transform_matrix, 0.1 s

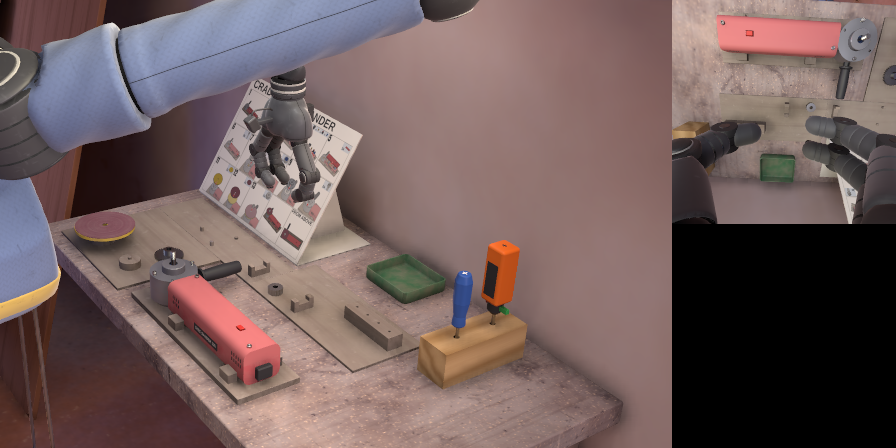R 620 -162 265, 1 -1 -100, 18 98 -1, 46, tips 0 -37 163, 15 32 160, -15 32 160. Base. Camera -508 -1361 1026, 65 62 -45, 71 -71 5
matrix: -0.984 0.179 0.008 0.620 0.179 0.984 -0.007 -0.162 -0.009 -0.005 -1.000 0.265; gripper: 0.046; thumb: 0.000 -0.037 0.163; index: 0.015 0.032 0.160; middle: -0.015 0.032 0.160
base: 0.000 0.000 0.000

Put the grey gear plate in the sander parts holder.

matrix: -0.984 0.178 0.000 0.587 0.178 0.984 0.002 -0.105 0.000 0.002 -1.000 0.254; gripper: 0.042; thumb: 0.000 -0.034 0.159; index: 0.015 0.030 0.160; middle: -0.015 0.030 0.160
